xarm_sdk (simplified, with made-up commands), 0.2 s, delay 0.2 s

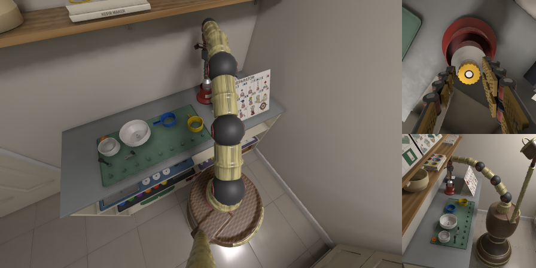R 661 -466 225, 0 0 -100, 42 -91 0, 42. Base. Camera 31 140 817, 40 -35 -85, -66 -75 0
arm.set_servo_cartesian([661.0, -466.3, 225.3, -179.9, 0.2, 24.5])
arm.set_gripper_position(269)
base.move(0.0, 0.0, 0.0)

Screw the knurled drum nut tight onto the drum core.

arm.set_servo_cartesian([661.0, -466.2, 225.0, -179.7, 0.1, 77.1])
